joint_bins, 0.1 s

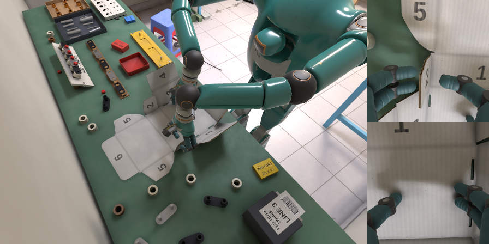R joints 92 41 -87 91 -103 70 -21, 521 -70 20, 22 1 -98, 8 -100 1, 78, tips 0 -48 145, 12 47 147, -12 48 144. L joints 95 26 -79 46 -92 78 -48, 634 88 57, 12 0 -99, 5 -100 0, 30, tips 0 24 130, 12 -23 131, -12 -23 131. Torso joints 476. Base. Camera 842 424 751, -32 -48 -82, -83 56 -1

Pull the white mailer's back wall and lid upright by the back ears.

128 128 128 128 128 128 128 159 128 128 128 128 128 128 128 128 128 128 128 128 128 128 128 128 61 128 128 128 128 128 128 128 128 128 128 128 128 128
